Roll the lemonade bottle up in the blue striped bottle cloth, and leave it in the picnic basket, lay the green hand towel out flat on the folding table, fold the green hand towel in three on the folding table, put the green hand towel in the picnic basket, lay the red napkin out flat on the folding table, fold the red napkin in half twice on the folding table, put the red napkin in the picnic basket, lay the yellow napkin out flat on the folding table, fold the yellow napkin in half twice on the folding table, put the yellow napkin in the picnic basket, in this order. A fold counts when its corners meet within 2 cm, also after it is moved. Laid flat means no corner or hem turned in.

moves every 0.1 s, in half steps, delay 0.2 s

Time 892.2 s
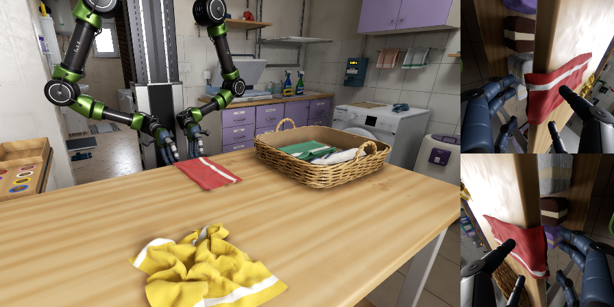C521 R447601475549570448463571560069t500456646i512542647m488542647e341534489 L469601489525570433537429440069t500544646i512457647m488458647e508539589

R511506482 L511506482
R513502482 L511502482
R513500482 L511500482
R511500482 L511500482
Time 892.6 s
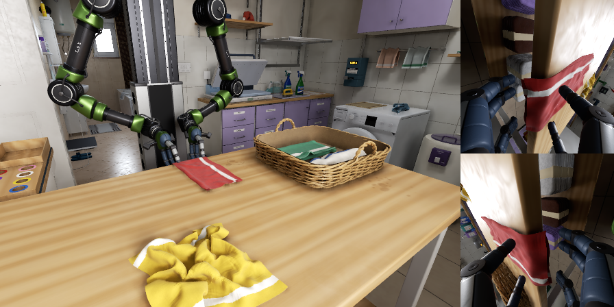C521 R448603472549570448463571560069t500456646i512542647m488542647e341535494 L471603486526570434537429440069t500544646i512457647m488458647e505539590

R510498484 L510500484
R506498489 L508498488
R505496493 L507496491
R503492495 L503492495
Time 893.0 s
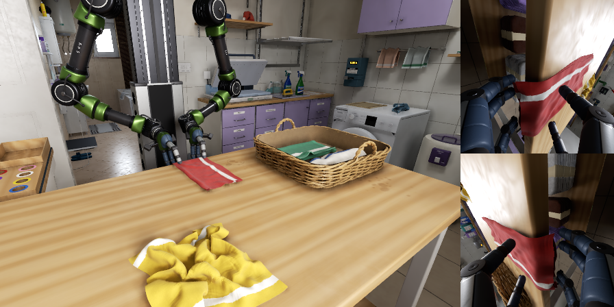C521 R450603469549570448463571560069t500456646i512542647m488542647e341535499 L473603484526570434537429440069t500544646i512457647m488458647e502540591

R502488498 L501488496
R500486498 L500486500
R500486500 L500486500
R500484500 L500484502
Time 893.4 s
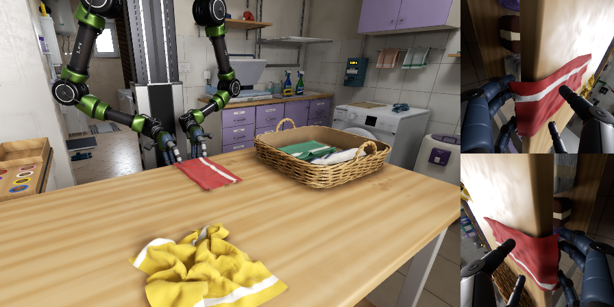C521 R451602469549570448463571560069t500456646i512543647m488542647e341535501 L473601482525570433537429440069t500544646i512457647m488458647e501540592

R500484500 L500484500
R500482500 L500482500
R500482502 L500482500
R500482502 L500480502
